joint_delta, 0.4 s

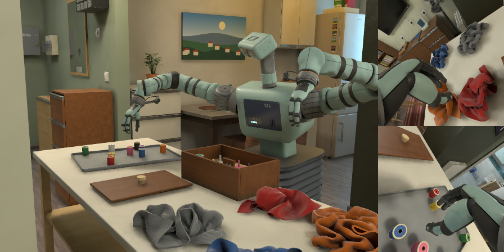R joints 83 101 -69 107 107 -57 34, 545 -387 134, 0 1 -100, 98 19 0, 41, tips 13 12 105, 18 66 105, 3 66 106. L joints 111 102 -75 110 113 -93 79, 520 386 262, 0 0 -100, -96 -28 0, 21, tips 12 -23 104, 18 -56 105, 3 -56 105. Torso joints 162. Base. Camera 1515 947 442, -69 -70 -17, -71 70 0

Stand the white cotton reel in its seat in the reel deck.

R433516493354600554302501t500500500i500500500m500500500 L500499500500500499500501t500500500 B500500500
